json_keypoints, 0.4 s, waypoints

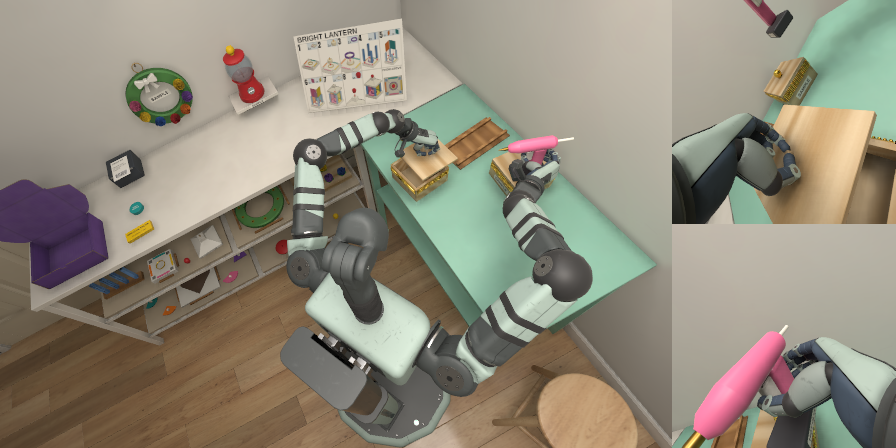R 670 -117 267, 74 60 -32, 63 -77 1, 45, tips 12 8 104, 17 66 106, 4 66 105, -11 66 102. L 624 186 132, 1 -3 -100, -66 75 -3, 0, tips 14 -29 90, 16 -45 92, 6 -36 54, -8 -32 49. Base. Camera -71 -214 1173, 27 42 -86, 59 -78 -20
{"right": {"points": [581.6, -188.7, 305.6, 649.5, -92.0, 267.1, 690.5, -142.3, 267.7], "thumb": [12.0, 8.4, 104.3], "index": [17.3, 65.8, 105.6], "middle": [3.5, 65.9, 105.4], "ring": [-11.0, 66.3, 102.0]}, "left": {"points": [622.6, 190.6, 251.8, 617.5, 193.9, 131.6, 630.8, 178.9, 132.3], "thumb": [14.2, -28.5, 90.3], "index": [15.8, -44.6, 91.8], "middle": [5.8, -36.3, 53.7], "ring": [-8.0, -31.7, 49.2]}, "base": [0.0, 0.0, 0.000]}

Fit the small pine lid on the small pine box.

{"right": {"points": [581.8, -192.0, 307.8, 654.4, -101.0, 269.4, 686.0, -139.8, 269.9], "thumb": [13.1, 19.2, 103.4], "index": [17.3, 60.2, 104.2], "middle": [3.3, 62.6, 105.3], "ring": [-11.0, 64.9, 101.8]}, "left": {"points": [626.0, 207.5, 251.8, 621.3, 211.6, 131.6, 634.8, 196.8, 132.2], "thumb": [14.9, -33.8, 88.2], "index": [16.5, -40.0, 88.7], "middle": [5.8, -36.3, 54.3]}}
